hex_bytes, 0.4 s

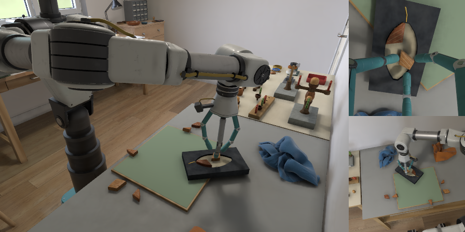R 135 456 574, -4 100 3, 18 -2 98, 32, tips 0 -22 200, 19 11 199, -20 11 199. Camera 515, 0 50 87, 100 0 0

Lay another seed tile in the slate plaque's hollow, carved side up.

948A427E59138A62CDD11800800800800800800800800800
